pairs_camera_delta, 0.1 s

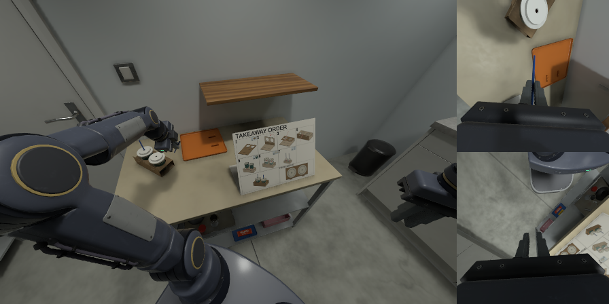R 394 149 341, 0 71 70, -87 -35 35, 14. L -228 -29 664, 13 29 95, -6 -95 30, 5. Base. Camera 664, 0 -71 -70

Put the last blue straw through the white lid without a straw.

R: position x=+0 y=+0 z=+0 | L: position x=-42 y=+19 z=-19 rotation rx=-4.1 ry=+0.6 rz=-9.2 grip=+2 | base forward=+0 left=+0 turn_left=+0.0
